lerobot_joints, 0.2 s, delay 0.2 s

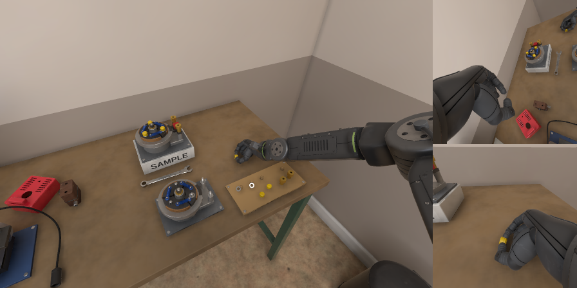R joints 93 30 -133 79 138 3 20, 631 -86 10, -1 64 -77, 100 1 0, 4, tips 15 27 90, 15 48 92, 5 38 53, -9 34 48, -18 34 43. L joints 20 104 10 100 113 -79 -4, 420 432 366, 0 0 -100, -95 31 0, 4, tips 15 -27 91, 15 -51 91, 6 -36 63, -8 -34 55, -18 -33 50. Torso joints 665. Base. Camera 137 -1 540, 73 -2 -68, -3 -100 0
{"right_j1.pos": 93.3, "right_j2.pos": 29.9, "right_j3.pos": -133.3, "right_j4.pos": 78.8, "right_j5.pos": 138.4, "right_j6.pos": 2.7, "right_j7.pos": 20.4, "right_grip.pos": 5, "right_thumb_x.pos": 14.6, "right_thumb_y.pos": 26.5, "right_thumb_z.pos": 90.4, "right_index_x.pos": 15.3, "right_index_y.pos": 48.4, "right_index_z.pos": 91.6, "right_middle_x.pos": 5.5, "right_middle_y.pos": 37.8, "right_middle_z.pos": 53.0, "right_ring_x.pos": -8.6, "right_ring_y.pos": 34.3, "right_ring_z.pos": 48.0, "right_little_x.pos": -17.8, "right_little_y.pos": 34.1, "right_little_z.pos": 43.2, "left_j1.pos": 19.8, "left_j2.pos": 103.7, "left_j3.pos": 9.6, "left_j4.pos": 100.3, "left_j5.pos": 112.5, "left_j6.pos": -78.8, "left_j7.pos": -3.7, "left_grip.pos": 4, "left_thumb_x.pos": 14.7, "left_thumb_y.pos": -27.4, "left_thumb_z.pos": 90.8, "left_index_x.pos": 15.0, "left_index_y.pos": -51.0, "left_index_z.pos": 91.4, "left_middle_x.pos": 5.6, "left_middle_y.pos": -36.2, "left_middle_z.pos": 62.5, "left_ring_x.pos": -8.3, "left_ring_y.pos": -33.9, "left_ring_z.pos": 55.3, "left_little_x.pos": -17.6, "left_little_y.pos": -32.8, "left_little_z.pos": 49.7, "t1.pos": 664.6, "forward.pos": 0.0, "left.pos": 0.0, "turn_left.pos": 0.0}

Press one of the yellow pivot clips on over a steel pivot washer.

{"right_j1.pos": 94.3, "right_j2.pos": 31.2, "right_j3.pos": -133.2, "right_j4.pos": 79.7, "right_j5.pos": 138.1, "right_j6.pos": 1.9, "right_j7.pos": 20.3, "right_grip.pos": 0, "right_thumb_x.pos": 14.8, "right_thumb_y.pos": 30.0, "right_thumb_z.pos": 89.0, "right_index_x.pos": 15.3, "right_index_y.pos": 45.3, "right_index_z.pos": 89.6, "right_middle_x.pos": 5.5, "right_middle_y.pos": 37.5, "right_middle_z.pos": 55.8, "right_ring_x.pos": -8.6, "right_ring_y.pos": 35.4, "right_ring_z.pos": 48.4, "right_little_x.pos": -18.0, "right_little_y.pos": 33.7, "right_little_z.pos": 45.4, "left_j1.pos": 19.8, "left_j2.pos": 103.7, "left_j3.pos": 9.6, "left_j4.pos": 100.3, "left_j5.pos": 112.5, "left_j6.pos": -78.8, "left_j7.pos": -3.7, "left_grip.pos": 5, "left_thumb_x.pos": 14.6, "left_thumb_y.pos": -27.5, "left_thumb_z.pos": 90.7, "left_index_x.pos": 15.4, "left_index_y.pos": -50.9, "left_index_z.pos": 91.4, "left_middle_x.pos": 5.5, "left_middle_y.pos": -36.4, "left_middle_z.pos": 62.0, "left_ring_x.pos": -8.4, "left_ring_y.pos": -33.9, "left_ring_z.pos": 54.9, "left_little_x.pos": -17.3, "left_little_y.pos": -32.9, "left_little_z.pos": 49.5, "t1.pos": 664.6, "forward.pos": 0.1, "left.pos": 0.0, "turn_left.pos": 0.0}
